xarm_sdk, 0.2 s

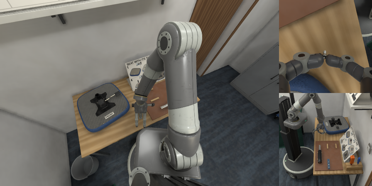R 348 183 91, -1 0 -100, -100 -8 1, 3, tips 0 -15 158, 30 114 165, 0 10 160, -30 107 170. Base. Head 5 57. Camera 10 163 931, 54 5 -84, 9 -100 0
arm.set_servo_cartesian([347.8, 183.2, 90.9, 179.2, -0.1, -85.3])
arm.set_gripper_position(15)
arm.move_thumb(0.0, -15.5, 158.3)
arm.move_index(30.3, 114.1, 165.5)
arm.move_middle(0.0, 10.5, 160.3)
arm.move_ring(-30.3, 107.3, 169.5)
base.move(0.0, 0.0, 0.0)
head.move(5.0, 57.5)

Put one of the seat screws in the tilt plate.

arm.set_servo_cartesian([337.5, 207.4, 99.8, 179.6, 0.5, -94.6])
arm.set_gripper_position(0)
arm.move_thumb(0.0, -11.5, 156.3)
arm.move_index(30.3, 106.7, 170.5)
arm.move_middle(0.0, 5.5, 157.4)
arm.move_ring(-30.3, 101.9, 172.5)
